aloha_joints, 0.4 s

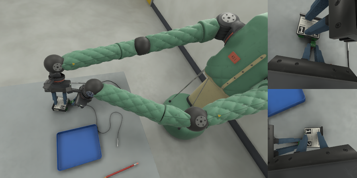R joints 70 19 -39 38 -113 83 -63, 1115 -287 45, 21 43 -88, 93 -37 5, 34. L joints 71 -8 -65 43 -133 61 16, 1050 -273 18, 48 -30 -83, -53 -85 0, 15. Torso joints 552. Camera 1047 147 748, -39 -41 -82, -86 48 17
[1.237, -0.148, -1.131, 0.755, -2.316, 1.056, 0.286, 0.13, 1.215, 0.338, -0.672, 0.666, -1.978, 1.442, -1.094, 0.31, 0.552]

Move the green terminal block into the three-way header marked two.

[1.248, -0.171, -1.126, 0.703, -2.301, 1.050, 0.261, 0.00, 1.206, 0.329, -0.680, 0.645, -1.986, 1.425, -1.107, 0.31, 0.551]
